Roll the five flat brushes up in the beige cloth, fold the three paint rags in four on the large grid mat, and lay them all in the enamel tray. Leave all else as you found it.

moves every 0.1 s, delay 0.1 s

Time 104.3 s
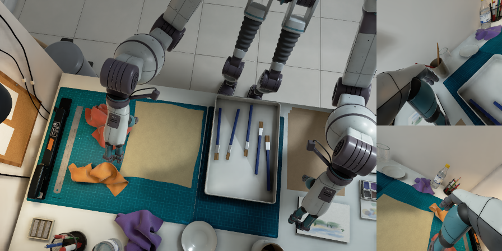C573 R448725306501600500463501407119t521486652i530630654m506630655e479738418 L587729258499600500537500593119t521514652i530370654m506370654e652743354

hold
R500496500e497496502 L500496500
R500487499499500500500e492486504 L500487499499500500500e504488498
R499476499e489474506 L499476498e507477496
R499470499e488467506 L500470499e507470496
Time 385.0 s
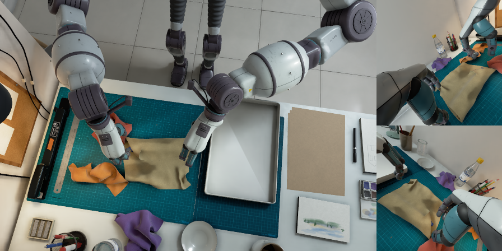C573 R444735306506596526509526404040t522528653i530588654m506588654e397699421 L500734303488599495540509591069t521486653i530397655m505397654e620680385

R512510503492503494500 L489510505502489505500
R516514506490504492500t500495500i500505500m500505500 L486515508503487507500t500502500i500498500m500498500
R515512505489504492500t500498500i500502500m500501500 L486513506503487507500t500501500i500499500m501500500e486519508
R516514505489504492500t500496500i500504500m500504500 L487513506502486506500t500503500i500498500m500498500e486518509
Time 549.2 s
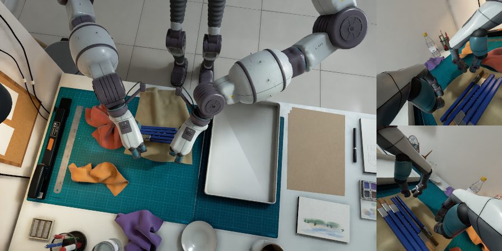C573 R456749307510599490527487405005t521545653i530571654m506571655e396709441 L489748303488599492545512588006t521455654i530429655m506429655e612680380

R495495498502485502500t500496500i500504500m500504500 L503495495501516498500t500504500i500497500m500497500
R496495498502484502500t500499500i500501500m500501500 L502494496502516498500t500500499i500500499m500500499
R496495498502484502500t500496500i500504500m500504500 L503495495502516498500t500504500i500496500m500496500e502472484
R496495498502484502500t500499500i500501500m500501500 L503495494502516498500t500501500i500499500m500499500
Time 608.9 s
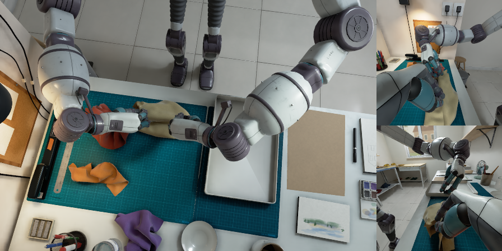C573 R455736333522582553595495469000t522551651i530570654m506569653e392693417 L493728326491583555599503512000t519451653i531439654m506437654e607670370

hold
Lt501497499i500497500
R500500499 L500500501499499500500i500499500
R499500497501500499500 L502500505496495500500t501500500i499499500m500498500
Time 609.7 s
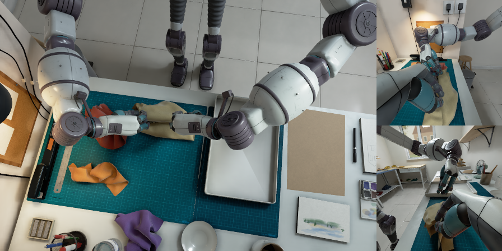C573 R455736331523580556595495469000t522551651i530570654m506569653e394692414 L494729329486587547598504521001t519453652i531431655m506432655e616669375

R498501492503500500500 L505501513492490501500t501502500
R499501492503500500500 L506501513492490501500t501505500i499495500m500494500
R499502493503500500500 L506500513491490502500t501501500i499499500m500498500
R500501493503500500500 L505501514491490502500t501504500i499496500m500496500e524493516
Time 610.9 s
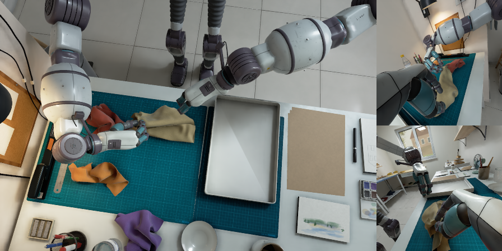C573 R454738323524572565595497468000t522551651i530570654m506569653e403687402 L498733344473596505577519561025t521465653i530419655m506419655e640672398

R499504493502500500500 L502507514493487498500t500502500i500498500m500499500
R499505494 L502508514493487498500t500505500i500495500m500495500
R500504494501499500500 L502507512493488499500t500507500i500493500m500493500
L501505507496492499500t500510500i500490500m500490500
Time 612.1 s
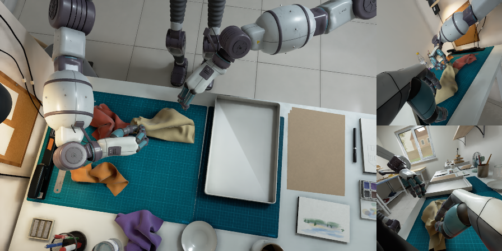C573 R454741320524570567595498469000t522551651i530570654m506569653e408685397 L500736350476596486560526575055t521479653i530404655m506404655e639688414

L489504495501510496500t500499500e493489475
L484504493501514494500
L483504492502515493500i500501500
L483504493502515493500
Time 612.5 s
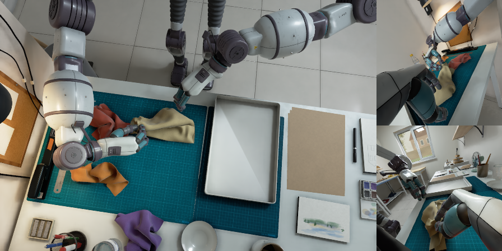C573 R454741320524570567595498468000t522551651i530570654m506569653e408685397 L496738349479597489570522568054t521479653i530405655m506405655e637685406

L484504493502515494500
L483504494502515494500m500501500
L483504493501515493500
L482504493501515493500t500499500
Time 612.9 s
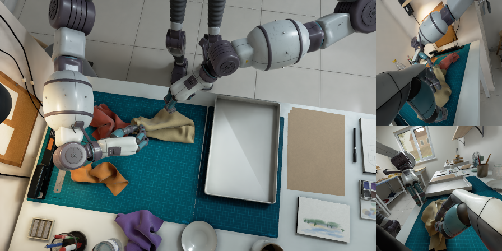C573 R454741320524570567595498468000t522551651i530570654m506569653e408685397 L490740347486599494583515554053t521479653i530406655m506405655e630680393

L483505493502515494500
L486506494502513495500
L490508495501511497500e484489481
L493510497501509498500
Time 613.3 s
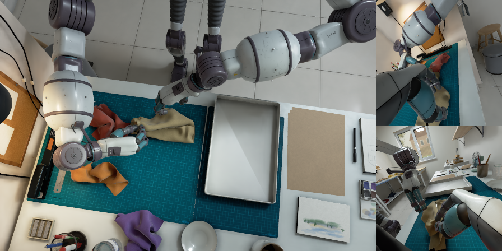C573 R454741320524570567595498468000t522551651i530570654m506569653e408685397 L484742344495600498593506535052t521478653i530406655m506406655e621675381

L494509497501509499500t500501500
L494510497501509499500
L494510496500508499500
L495509497500506499500
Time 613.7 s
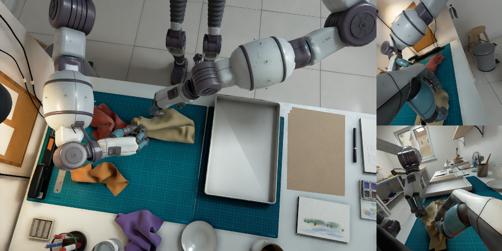C573 R454741320524570567595498468000t522551651i530570654m506569653e408685397 L481746343498600499598502520052t521479653i530406655m506406655e616672376

L497508498t500499500
L500507499500501500500
L500508500500501500500i500501500
L500507500m500501500
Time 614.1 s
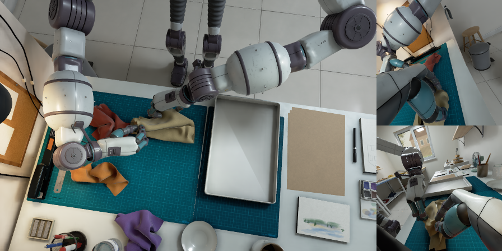C573 R454741320524570567595498468000t522551651i530570654m506569653e408685397 L479749342499600499599501515052t521479653i530406655m506406655e613672375

L499508499
L500508499t500499500
L500508500500501500500
L500505500
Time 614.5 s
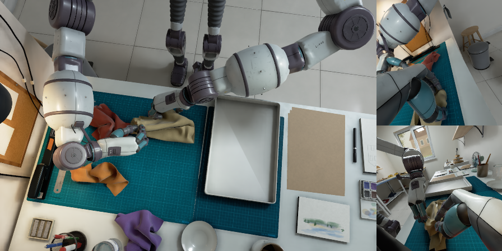C573 R454741320524570567595498468000t522551651i530570654m506569653e408685397 L479753341499600499599501514051t521478653i530407655m506407655e612674375

hold
hold
hold
hold
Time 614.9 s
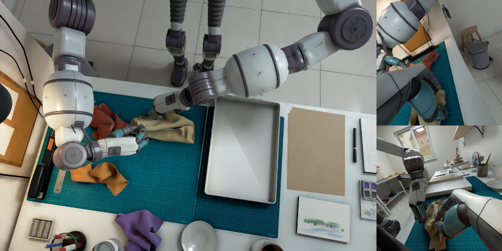C573 R454741320524570567595498468000t522551651i530570654m506569653e408685397 L479754341499600499599501513050t521478653i530407655m506407655e612674375

L500501500
Li500501500
Lt500497500i500503500m500503500
Lt500496500m500502500
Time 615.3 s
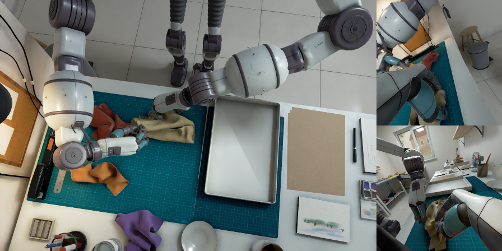C573 R454741320524570567595498468000t522551651i530570654m506569653e408685397 L479754341499600499599501513050t521478653i530407655m506407655e612674375

Lt501491499i500506499m500503499
Lt501487498i500508498m500504499
Lt501488498i500508499m500504499
Lt500492499m500504500
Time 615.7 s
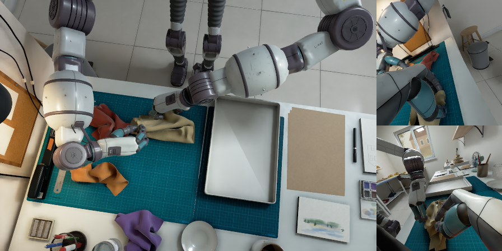C573 R454741320524570567595498468000t522551651i530570654m506569653e408685397 L479754341499600499599501513038t522470652i530413654m506410654e612674375

L500500499t500495500i500504500m500504500
L500500499t500496500i500504500m500504500
Lt500496499i500504499m500504499
Lt500496499i500505499m500504499
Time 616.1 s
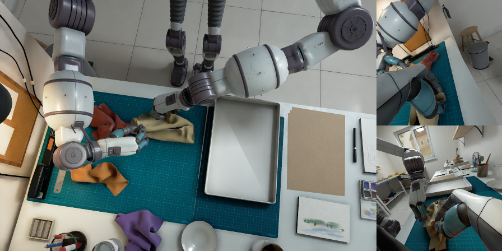C573 R454741320524570567595498468000t522551651i530570654m506569653e408685397 L479754341499600499599501513024t522461652i530419653m506415654e612674375

Lt500496499m500504500
hold
L500499499t500497500i500502500m500502500
Li500502500m500502500
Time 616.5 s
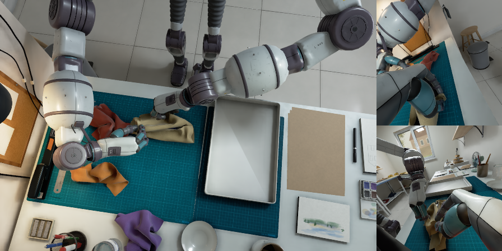C573 R454741320524570567595498468000t522551651i530570654m506569653e408685397 L479754341499600499599501513015t522457651i530424653m506420653e612674375

Lt500498500i500502500m500502500
L500501500t500498500i500502500m500502500
Lt500497500i500503500m500502500
Lm500502500
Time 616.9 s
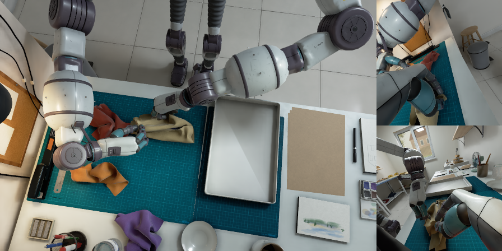C573 R454741320524570567595498468000t522551651i530570654m506569653e408685397 L479754341499600499599501513010t523455651i530426653m506422653e612674375

Lt500497500i500503500m500503500
L500500499m500503500
Lt500497500i500503500m500503500
Lt500497499
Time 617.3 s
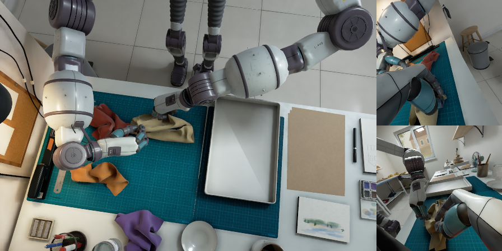C573 R454741320524570567595498468000t522551651i530570654m506569653e408685397 L479754341499600499599501513004t523452651i530429653m506425653e611674375

Lt500497499i500503499m500503499
Lt500496499i500503499
hold
Lm500502500
Li500503499
Li500504499
Lt500496499
hold
Lm500502499
L500498500501500501500t500495498
L501496499502501501500
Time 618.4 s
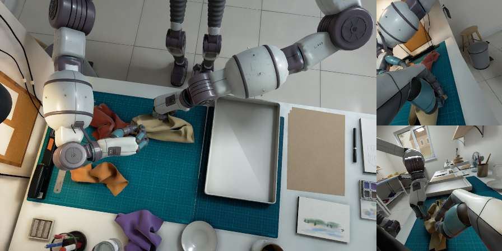C573 R454741320524570567595498468000t522551651i530570654m506569653e408685397 L479754341499600499599501513001t522451651i530430653m506428653e611674375

L502494498502501501500
L502494498502501501500t500495499
L503494498503502501500
L505493497504502501500
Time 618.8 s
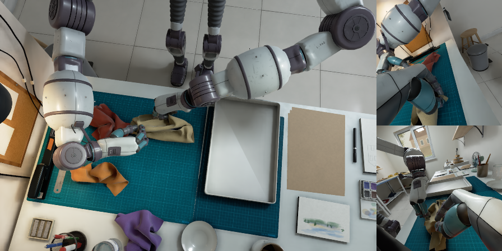C573 R454741320524570567595498468000t522551651i530570654m506569653e408685397 L479752340497600501599502512001t522451651i530430653m506428653e612673375

L506493496505502502500i499505499m500502500
L507493497505503502500e504492498
L507493497505503502500m500503500
L507492496505503502500t500494498
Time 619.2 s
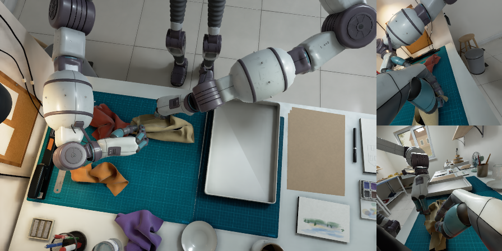C573 R454741320524570567595498468000t522551651i530570654m506569653e408685397 L482749339495600508600504508001t522451652i529431654m506428654e614670374

L507493497505503502500t501493498i500505498
L506492497505503502500m501503499
L505494497
L502498499502501501500
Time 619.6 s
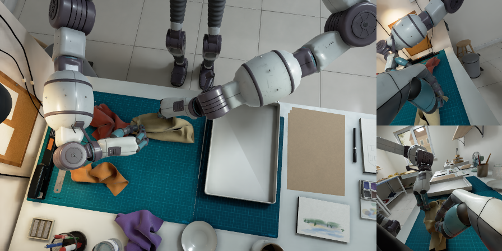C573 R454741320524570567595498468000t522551651i530570654m506569653e408684397 L484746338492599515600507505001t522451652i529431654m506429654e615669374

hold
hold
L501499499
L504495496504501500500
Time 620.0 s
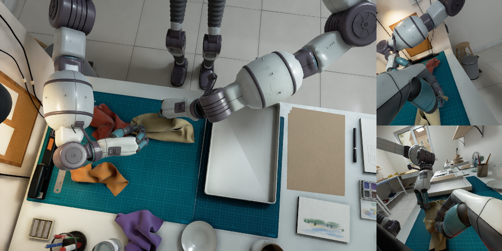C573 R454741320524570567595498468000t522551651i530570654m506569653e408684397 L485745338492598516600508504001t522451652i529431654m506429654e615669374

L507491493508502500500
L508488490510502501500
L509488490510502501500
L509488490510503501500i500506499
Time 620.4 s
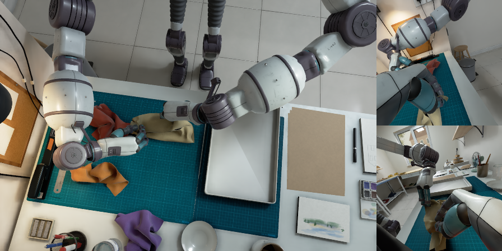C573 R454741320524570567595498468000t522551651i530570654m506569653e408684397 L487742336491596525600508502001t522451652i529431653m506429654e614669373

L509488490510503501500
Ri500494498 L507490488510502500500
R499500499 L505492485510501499500t500492498i500506498m500503499e486496490
L504493484510502499500e483495488
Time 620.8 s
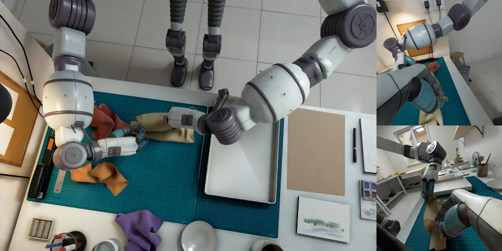C573 R454741320524570567595498468000t522551651i530569654m506568653e408684397 L491737332491592539600510500001t522452652i530432654m506430654e611669372

L505493483510502499500t501491497m500503499
R500500499t500505498 L504493484510502499500i500506498
R500500499 L505493484509501499500m500504499
R499500499 L503496485508500499500
